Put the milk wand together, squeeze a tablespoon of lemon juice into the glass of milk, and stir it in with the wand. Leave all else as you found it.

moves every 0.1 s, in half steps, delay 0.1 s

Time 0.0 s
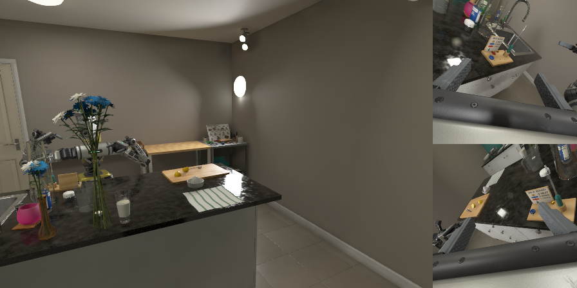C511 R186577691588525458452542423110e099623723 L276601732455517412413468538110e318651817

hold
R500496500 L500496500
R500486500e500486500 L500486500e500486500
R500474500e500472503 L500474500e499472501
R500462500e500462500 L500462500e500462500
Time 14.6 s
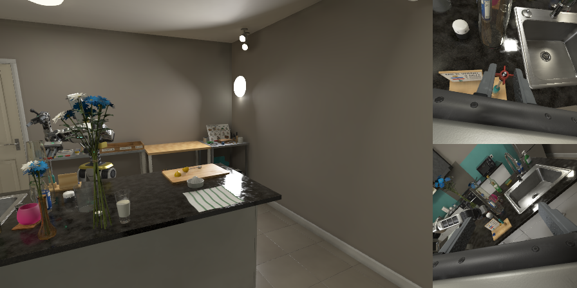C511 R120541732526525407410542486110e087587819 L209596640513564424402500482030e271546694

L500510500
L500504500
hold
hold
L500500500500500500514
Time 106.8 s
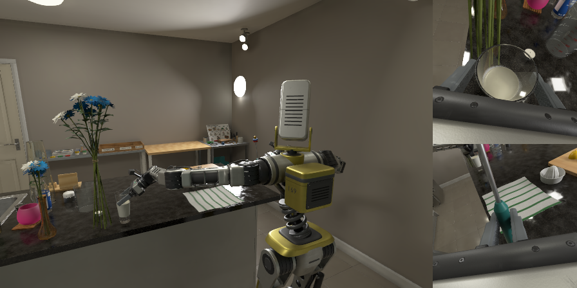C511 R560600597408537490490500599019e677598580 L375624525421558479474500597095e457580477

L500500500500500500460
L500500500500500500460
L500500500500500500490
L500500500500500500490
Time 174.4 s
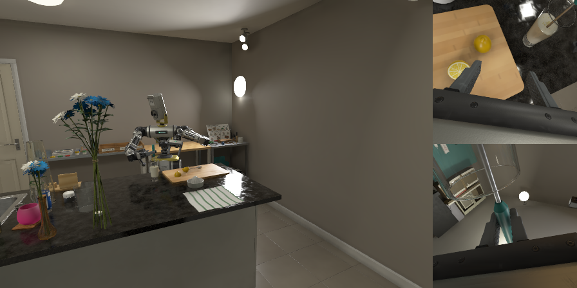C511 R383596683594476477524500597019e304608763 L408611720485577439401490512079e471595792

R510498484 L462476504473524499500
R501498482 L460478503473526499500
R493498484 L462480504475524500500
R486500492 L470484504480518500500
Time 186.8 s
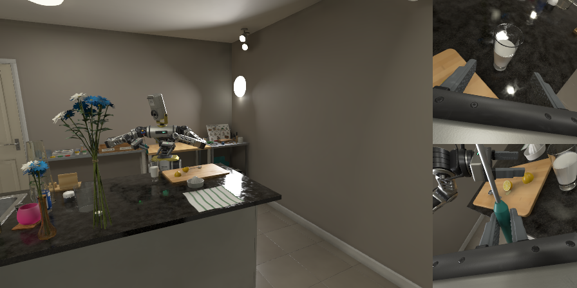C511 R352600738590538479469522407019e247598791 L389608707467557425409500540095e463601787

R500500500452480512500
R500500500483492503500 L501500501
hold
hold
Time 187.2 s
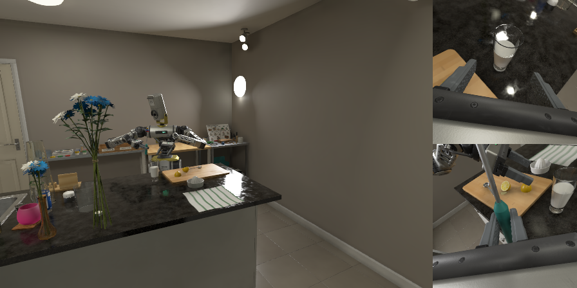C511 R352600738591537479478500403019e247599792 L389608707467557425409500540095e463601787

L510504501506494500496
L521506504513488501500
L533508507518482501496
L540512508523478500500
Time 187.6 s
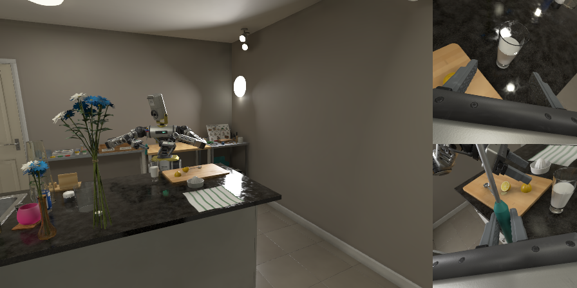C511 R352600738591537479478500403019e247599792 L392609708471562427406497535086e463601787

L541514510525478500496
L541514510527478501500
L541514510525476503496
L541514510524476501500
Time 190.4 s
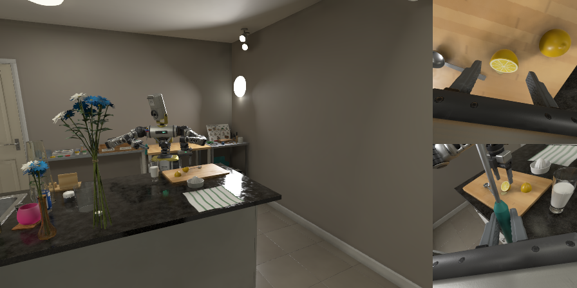C511 R352600738591537479478500403019e247599792 L434635719502600497413500450079e464593784

L500538500
L499534499
L499532499
L500526500
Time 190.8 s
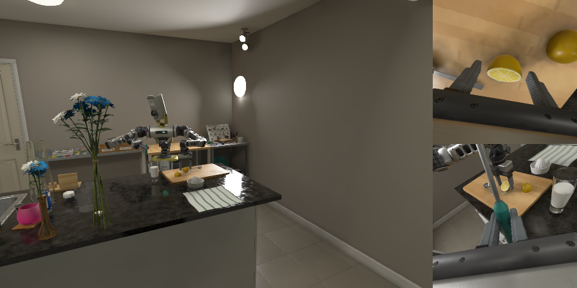C511 R352600738591537479478500403019e247599792 L434645719502600497413500451079e464597786

L501516501
L500508500
hold
hold
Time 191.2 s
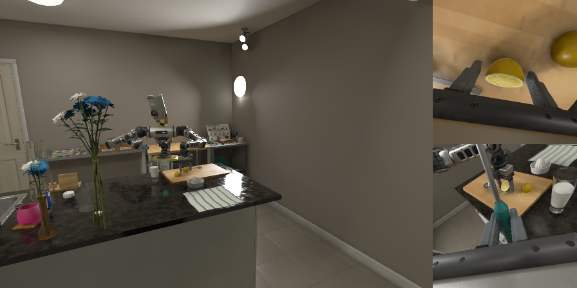C511 R352600738591537479478500403019e247599792 L434647719502600497413500451079e464598786

hold
L500500500500500500496
hold
L500500500500500500496
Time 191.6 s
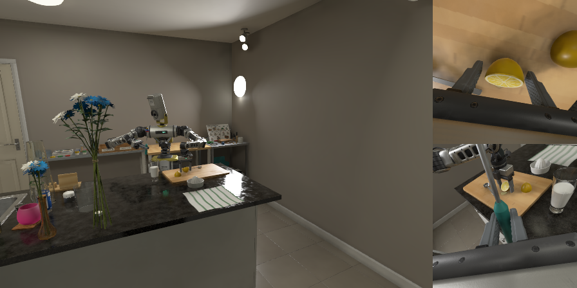C511 R352600738591537479478500403019e247599792 L434647719502600497413500451075e464598786

hold
L500500500500500500496
hold
L500500500500500500496
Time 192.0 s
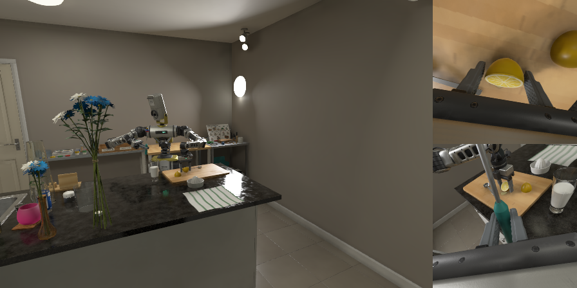C511 R352600738591537479478500403019e247599792 L434647719502600497413500451067e464598786

hold
L499498501500500500496
hold
L501500501500500500496
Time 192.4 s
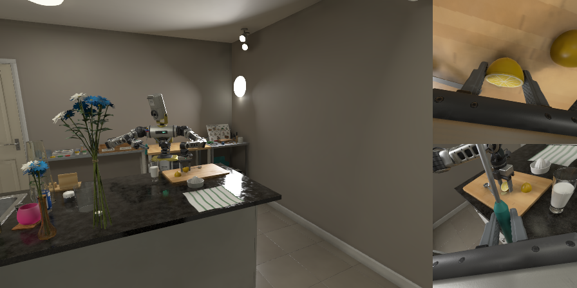C511 R352600738591537479478500403019e247599792 L434647719502600497413500451059e464598786

hold
L500502500500500500496
hold
hold
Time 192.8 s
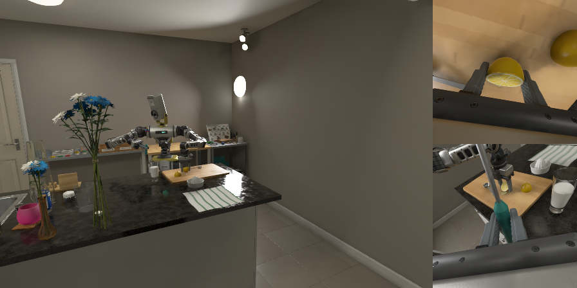C511 R352600738591537479478500403019e247599792 L434647720502600497413500451054e464598786

hold
hold
hold
L501492499
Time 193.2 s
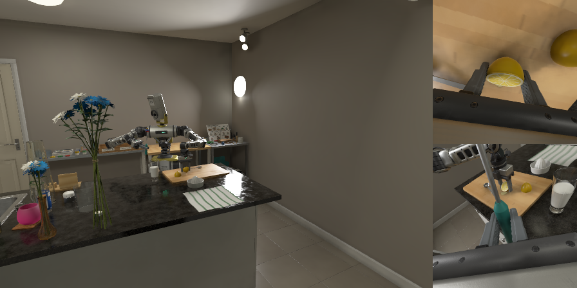C511 R352600738591537479478500403019e247599792 L434647720502600497413500451054e464598786

L501478499
L500458500
L500442500
L499436499
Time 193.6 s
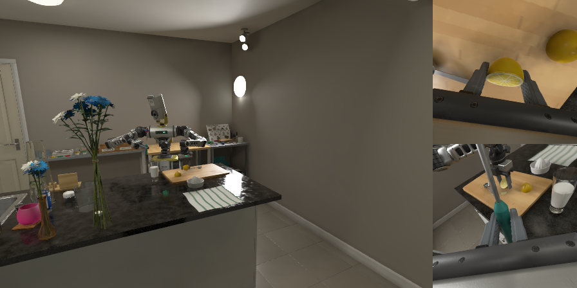C511 R352600738591537479478500403019e247599792 L434640720502600497413500451054e464596785

L493440496497502500500
L484450490489506500500
L477462483477510500500
L472468478469514500500
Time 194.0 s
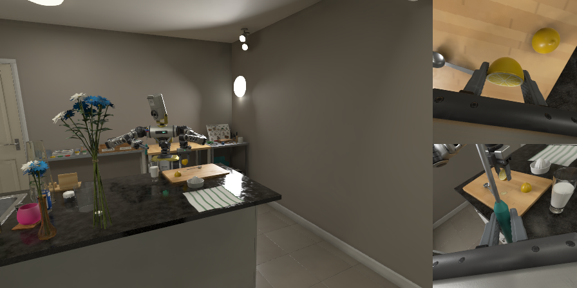C511 R352600738591537479478500403019e247599792 L432628718502600491412497453054e464591784

L467474476466516500500
L466476475466516500500
L466474475467514502500
L465474476467514502500
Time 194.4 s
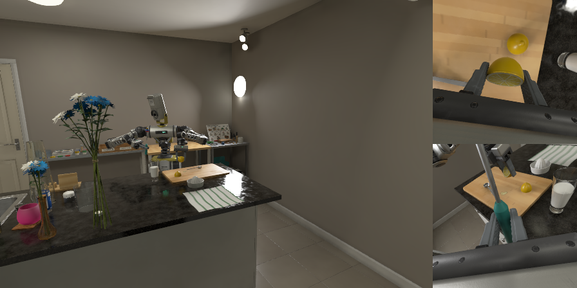C511 R352600738591537479478500403019e247599792 L424622712499593463406486468054e467592786

L465474476466516500500
L465474476466516500500
L466474478467514502500
L466474478467514502500
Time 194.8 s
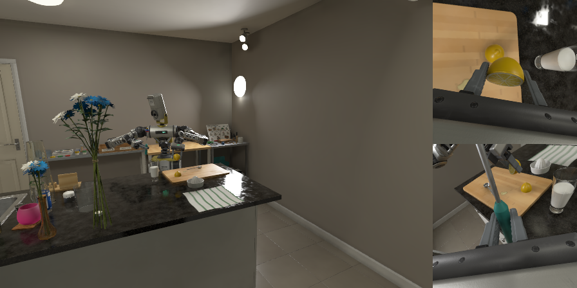C511 R352600738591537479478500403019e247599792 L417617707494582444404480481054e468593787

L465474476466516500500
L463476478466516500500
L465476479466514500500
L465476479466514500500
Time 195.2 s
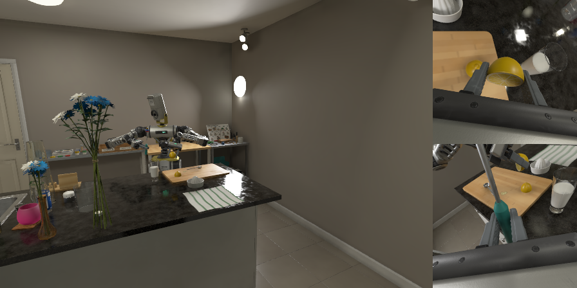C511 R352600738591537479478500403019e247599792 L408610701486563424402478500054e468596789

L462474479466516500500
L463476480467516502500
L465476482467514502500
L465476482466514500500
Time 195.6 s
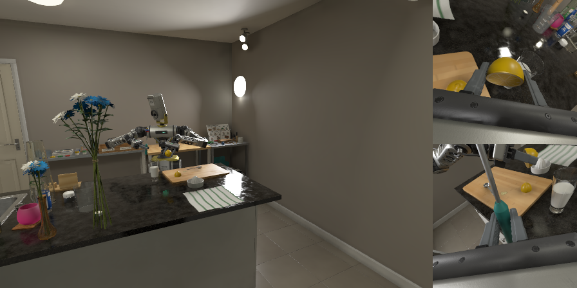C511 R352600738591537479478500403019e247599792 L401606697477545414403479515054e467599789

L463476480466516500500
L465478482469516500500
L463478483469514500500e467558504
L463478486467514502500e434602513
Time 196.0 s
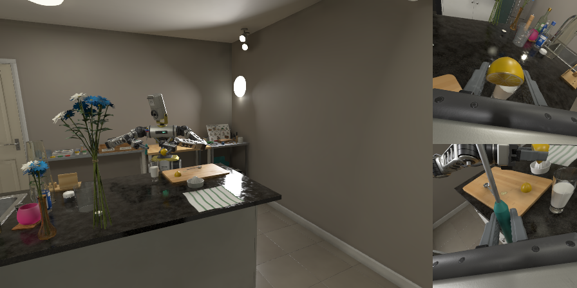C511 R352600738591537479478500403019e247599792 L393600693467523409406486531054e465604789

L466482486467514502500e422604519
L470482482466512500500e435570514
L467482482466514500500e451538504
L466490480472512500500e460522497
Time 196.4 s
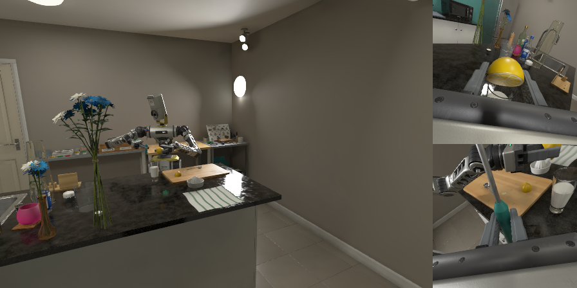C511 R352600738591537479478500403019e247599792 L385596689457500410410495543054e451623792

L469502475483508500500e460512489
L472512466492504500500e459506485
L474520461e456502482
L477524463e460500483
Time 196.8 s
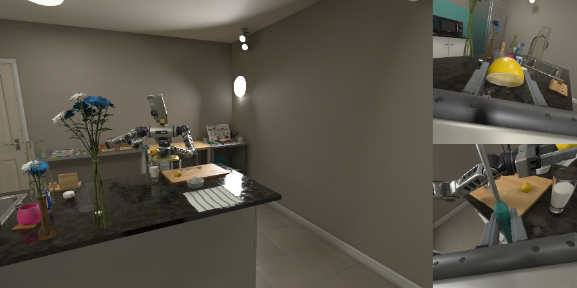C511 R352600738591537479478500403019e247599792 L378598682452490413412500548054e439626789

L483520472e472498486
L490512482e483496492
L496506493
hold
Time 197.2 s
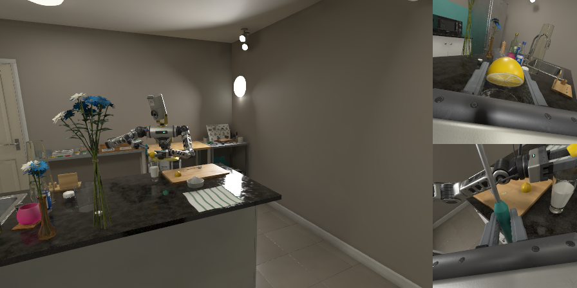C511 R352600738591537479478500403019e247599792 L376601677452490413412500548054e435625787

hold
hold
L500500500500500500490
L500500500500500500490
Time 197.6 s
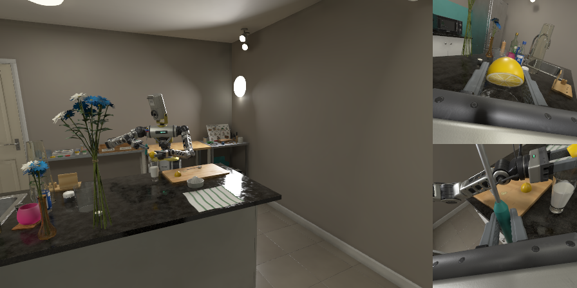C511 R352600738591537479478500403019e247599792 L376601677452490413412500548051e435625787

L500498500500500500490
L500498500500500500490
L500498500500500500490
L500500500
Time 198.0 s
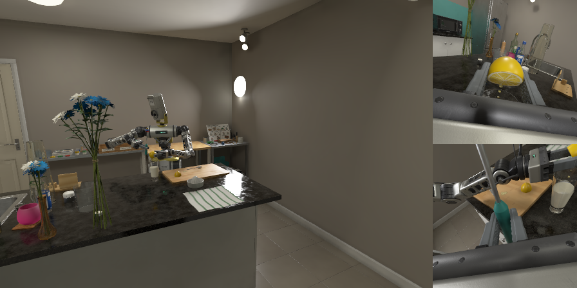C511 R352600738591537479478500403019e247599792 L376601677452490413412500548050e435625787

hold
hold
hold
hold
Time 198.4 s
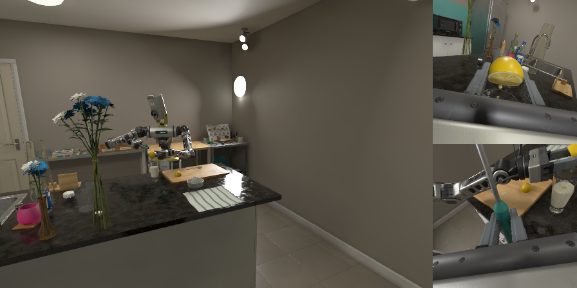C511 R352600738591537479478500403019e247599792 L376601677452490413412500548049e435625787

hold
hold
hold
hold
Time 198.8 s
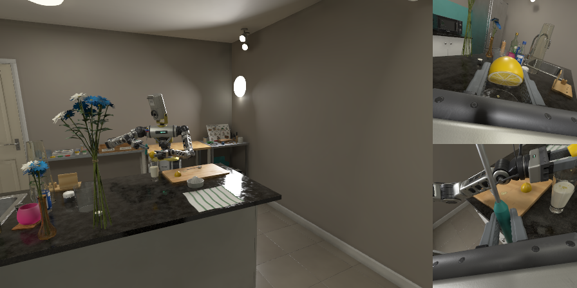C511 R352600738591537479478500403019e247599792 L376601677452490413412500548049e435625787

hold
hold
hold
hold
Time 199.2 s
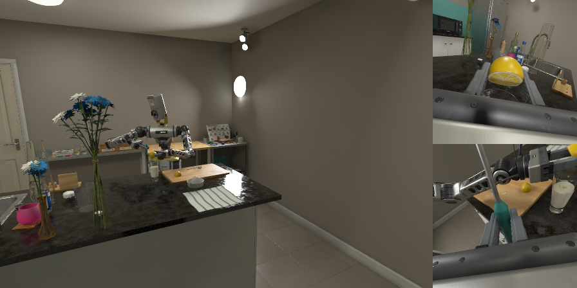C511 R352600738591537479478500403019e247599792 L376601677452490413412500548049e435625787

hold
hold
hold
hold
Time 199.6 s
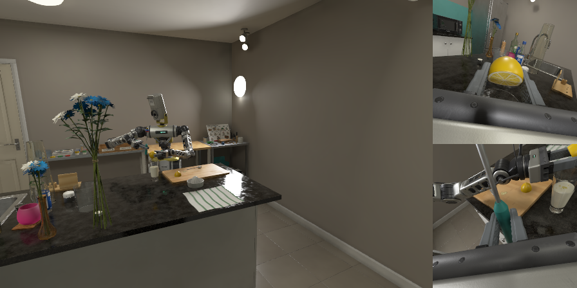C511 R352600738591537479478500403019e247599792 L376601677452490413412500548049e435625787

hold
hold
hold
hold
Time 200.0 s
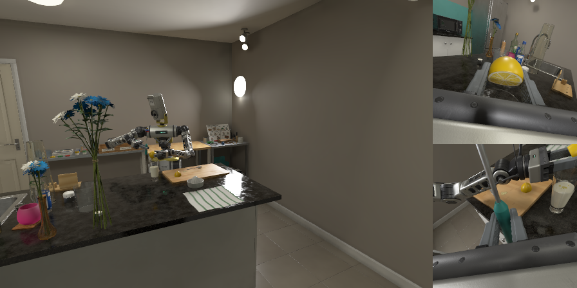C511 R352600738591537479478500403019e247599792 L376601677452490413412500548049e435625787

hold
hold
hold
hold
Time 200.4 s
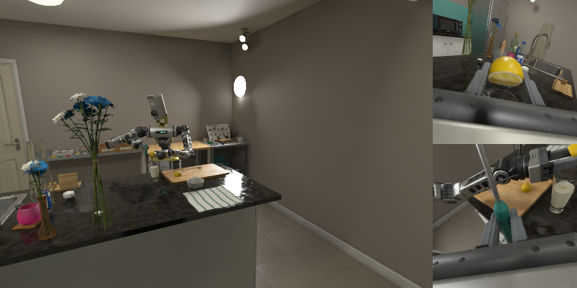C511 R352600738591537479478500403019e247599792 L376601677452490413412500548049e435625787

hold
hold
hold
hold
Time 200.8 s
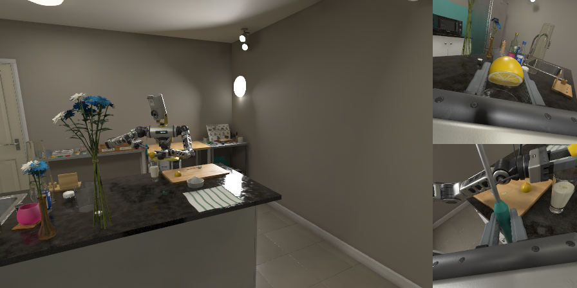C511 R352600738591537479478500403019e247599792 L376601677452490413412500548049e435625787

L500500500500500500505
hold
L500500500500500500505
hold
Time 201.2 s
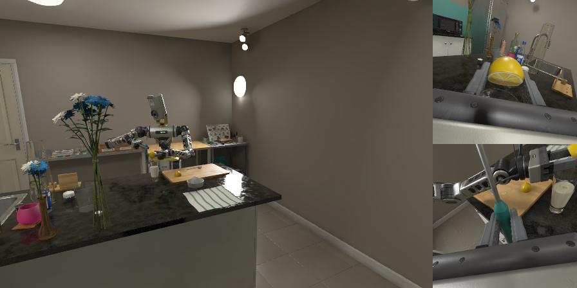C511 R352600738591537479478500403019e247599792 L376601677452490413412500548051e435625787

L500500500500500500505
hold
hold
R500498500535514493500 L510494516
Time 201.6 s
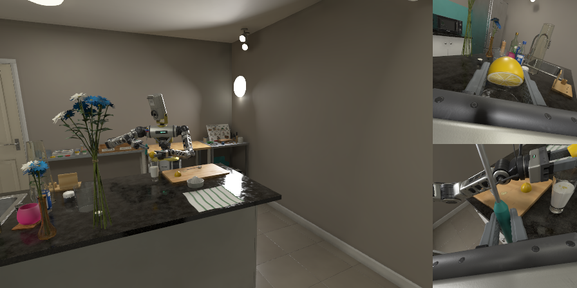C511 R352600738591537479478500403019e247599792 L376601677452490413412500548051e435625787

R500498500571530483500 L519490532e511524525
R500500500582536480500 L526490545e510534538
R499500501583534481500 L531490551e514534542
R499500501585534480500 L536496544510496501505e506528537
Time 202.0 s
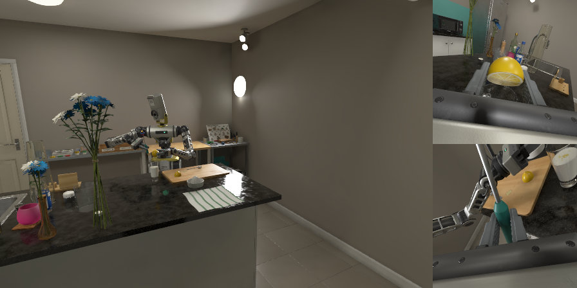C511 R352600738590537479461549422019e247598792 L380600685452490413412500548052e437630792

R501500501583536478500 L537506531523490500500e493524527
R500500500582536480500 L535512521530486498500e485516516
R500498500582534480500 L535516515531486500500
R500500500585534480500 L534518514533486501500
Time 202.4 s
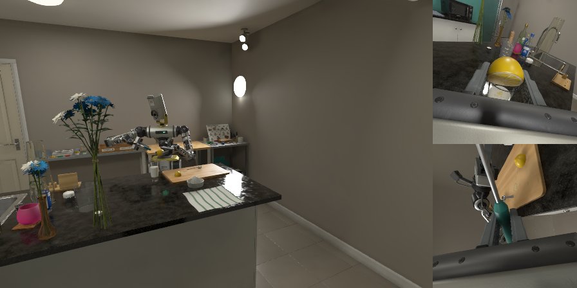C511 R352600738590537479460591488019e246594792 L389601692460508409408491539052e436635798

R500500500585534480500 L534520514534484500500e504494493
R500500500583534478500 L535518515533484498500
R500500500582536480500 L537520517533486498500
R500498500583536481500 L537520517534486500500
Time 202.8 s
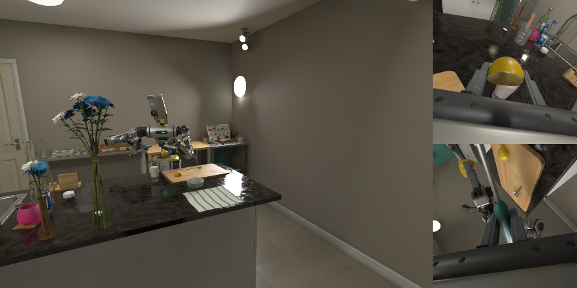C511 R352600738591537479476585547019e245593792 L396605695470528409405484527052e436634797

R503494497581532478500e499482496 L535520518534486500500
R515478476558518476500 L535520518533486498500
R527456453534508472500 L535520518533486498500e517478480
R531446443522504469500 L535522518534484500500e530470479
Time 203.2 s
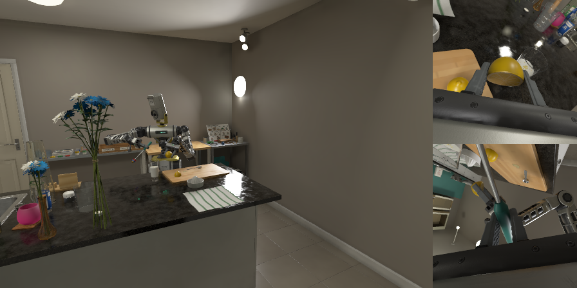C511 R354597734593532481500552585019e246590789 L404610699479550416403479511052e437631794

R532446442520502469500 L534522520534484500500e534466480
R532446442520502469500 L534520520533486498500e534466483
R532446442520504469500 L535522521533486498500e532466484
R531444443518504470500 L535522521533486501500e530466484
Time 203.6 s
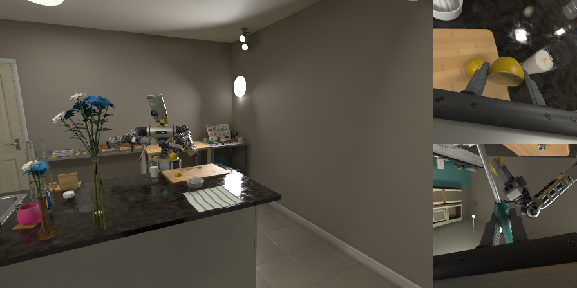C511 R362585721598512483512536593019e255595780 L411614704489570429403478494052e444624790

R529444442520504469500 L535522521533486501500e527466487
R529446442520502469500 L534522522533486498500e524464487
R529446442520502469500 L534522522533486498500e524464487
R529444442520504469500 L534522522534486500500e523466489
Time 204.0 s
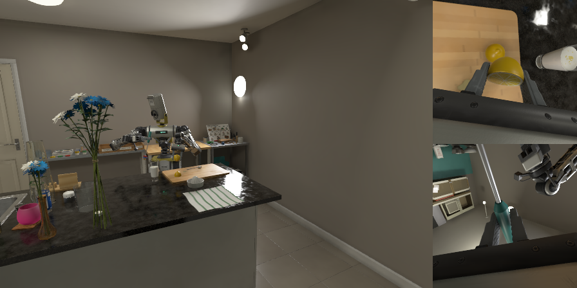C511 R368573709598492482520518596019e267599771 L419620708495585448404482478052e451617787

R529448439518504470500 L534520522534484500500e518468490
R532464433513502479500 L533520524533484498500e517468491
R536480429508502489500 L533522524531486500500e517470494
R539492423 L534522525533486501500e514472494
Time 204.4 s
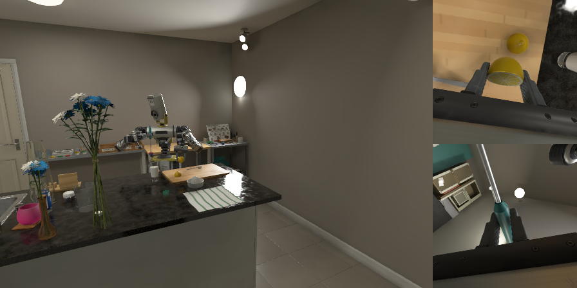C511 R376563694595477478523502597019e283600764 L426624714500596471408489463052e455609785

R538502428 L533522524531486500500e513472493
R525522452 L528528520527488498500e511476494
R511542477 L521536515523490500500e510484499
R501558490 L510548510514494500500e513492507
